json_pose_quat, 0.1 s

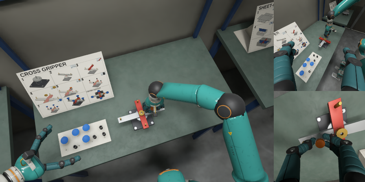R 505 -62 104, -2 0 -100, 25 97 -1, 16, tips 0 -17 145, 12 16 147, -12 17 146. L 387 338 403, 45 -75 -48, -86 -51 -2, 126, tips 0 75 145, 12 -74 147, -12 -74 147. Base. Camera 198 133 1108, 39 -13 -91, -30 -95 1
{"right": {"position": [0.505, -0.062, 0.104], "rotation": [0.012, -0.128, -0.992, 0.002], "gripper": 0.016, "thumb": [0.000, -0.017, 0.145], "index": [0.012, 0.016, 0.147], "middle": [-0.012, 0.017, 0.146]}, "left": {"position": [0.387, 0.338, 0.403], "rotation": [0.245, 0.746, -0.430, 0.446], "gripper": 0.126, "thumb": [0.000, 0.075, 0.145], "index": [0.012, -0.074, 0.147], "middle": [-0.012, -0.074, 0.147]}, "base": [0.000, 0.000, 0.000]}

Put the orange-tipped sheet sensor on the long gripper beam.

{"right": {"position": [0.506, -0.062, 0.104], "rotation": [-0.005, -0.106, -0.994, -0.007], "gripper": 0.003, "thumb": [0.000, -0.018, 0.145], "index": [0.012, 0.015, 0.147], "middle": [-0.012, 0.016, 0.146]}, "left": {"position": [0.388, 0.338, 0.403]}}
